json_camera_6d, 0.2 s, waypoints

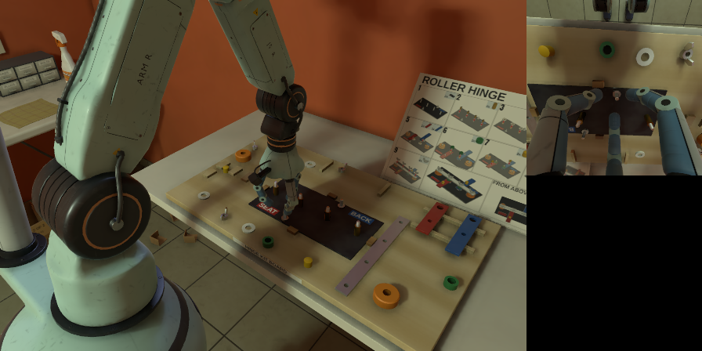R 43 60 887, 4 82 57, -37 -52 77, 40, tips 0 -28 146, 24 14 146, -24 14 146. Base. Camera 650, -4 -82 -57
{"arm": {"position": [0.043, 0.060, 0.887], "rotation": [-0.930, 0.236, -0.281, -0.366, -0.521, 0.772], "gripper": 0.040, "thumb": [0.000, -0.028, 0.146], "index": [0.024, 0.014, 0.146], "middle": [-0.024, 0.014, 0.146]}, "base": [0.000, 0.000, 0.000]}

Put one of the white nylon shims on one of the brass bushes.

{"arm": {"position": [-0.005, 0.072, 0.889], "rotation": [-0.939, 0.222, -0.260, -0.341, -0.527, 0.779], "gripper": 0.040, "thumb": [0.000, -0.028, 0.147], "index": [0.025, 0.014, 0.147], "middle": [-0.024, 0.014, 0.146]}, "base": [0.000, 0.000, 0.000]}
